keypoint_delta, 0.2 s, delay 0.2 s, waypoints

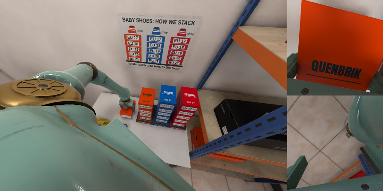R 233 946 -282, 0 100 0, -75 0 66, 110. L -136 727 446, 0 100 0, 98 0 -18, 98. Base. Head 41 50. Camera 1506, 0 77 64, 100 0 0

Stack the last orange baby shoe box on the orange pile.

R500500500500500499500500500 L499424500496500501505500501 B500500500 E496501
